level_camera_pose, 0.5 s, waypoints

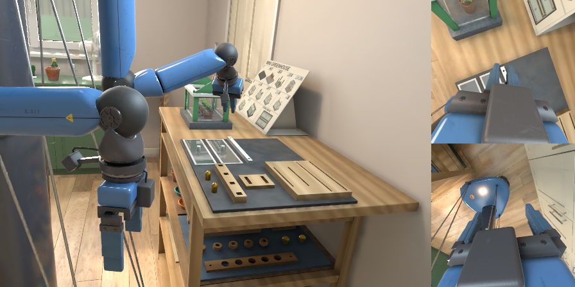R -125 348 466, 0 100 0, -5 0 -100, 94. L 69 260 1142, 15 83 54, 96 0 -28, 19. Base. Camera 393, 3 33 94, 100 -8 0
R469587367500600500495500400094 L517565535515583554596500472019 B500500500

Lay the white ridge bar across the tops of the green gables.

L527586512488586549597499525019
